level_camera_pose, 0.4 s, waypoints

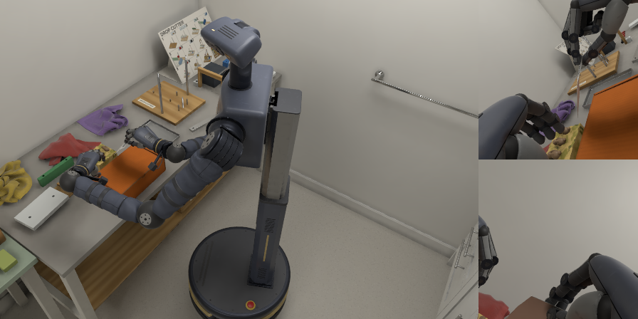R -393 1101 1196, -71 59 39, -52 -81 28, 0, tips 14 41 124, 23 51 125, 6 54 125, -10 43 56, -22 41 51. L -497 1160 1108, 4 86 50, -8 50 -86, 44, tips 15 -17 125, 21 -76 125, 4 -76 125, -13 -77 122, -27 -79 109. Base. Camera 1312, 3 70 71, 100 -4 0
R402775549429559539448419528000t500500500i500500500m500500500r500500500l500500500 L376790527504586550492550414044t500500500i500500500m500500500r500500500l500500500 B500500500

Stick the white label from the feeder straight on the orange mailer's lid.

R401780541427550546458414527000t501507498i499495498m500496498r500499500l500500501
